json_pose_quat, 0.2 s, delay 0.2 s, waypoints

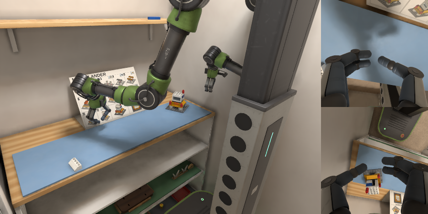R 288 -235 186, 0 0 -100, -40 92 0, 30, tips 0 -24 129, 12 23 130, -12 23 130. L 501 378 86, -1 0 -100, 16 -99 0, 13, tips 0 16 130, 12 -15 131, -12 -15 130. Base. Camera -396 727 626, 69 -58 -44, -63 -77 3
{"right": {"position": [0.288, -0.235, 0.186], "rotation": [0.001, -0.203, 0.979, 0.000], "gripper": 0.030, "thumb": [0.000, -0.024, 0.129], "index": [0.012, 0.023, 0.130], "middle": [-0.012, 0.023, 0.130]}, "left": {"position": [0.501, 0.378, 0.086], "rotation": [0.001, -0.997, -0.082, 0.003], "gripper": 0.013, "thumb": [0.000, 0.016, 0.130], "index": [0.012, -0.015, 0.131], "middle": [-0.012, -0.015, 0.130]}, "base": [0.000, 0.000, 0.000]}

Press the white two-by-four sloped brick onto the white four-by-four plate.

{"right": {"position": [0.288, -0.235, 0.218], "rotation": [0.001, -0.203, 0.979, 0.001], "thumb": [0.000, -0.025, 0.129]}, "left": {"position": [0.501, 0.378, 0.118], "index": [0.012, -0.014, 0.130], "middle": [-0.012, -0.015, 0.131]}, "base": [0.000, 0.001, 0.000]}
